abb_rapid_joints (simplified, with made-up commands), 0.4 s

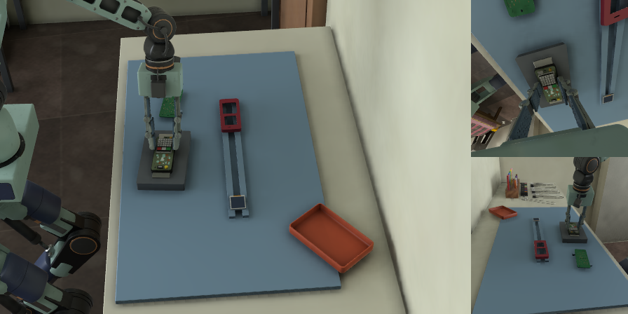R joints 7 15 17 113 -23 59 -64, 442 -20 70, -2 -27 -96, 100 -6 0, 41. Torso joints 258. Camera 611 -1369 1319, 0 72 -70, 100 -2 -2
MoveAbsJ [7.0,14.9,16.9,112.9,-23.3,58.8,-64.0], v10, fine, tool0;
g_MoveTo 41.3;
Set_torso [258.4];

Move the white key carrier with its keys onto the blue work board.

MoveAbsJ [7.0,15.0,16.8,112.8,-23.2,59.0,-63.6], v10, fine, tool0;
g_MoveTo 33.6;
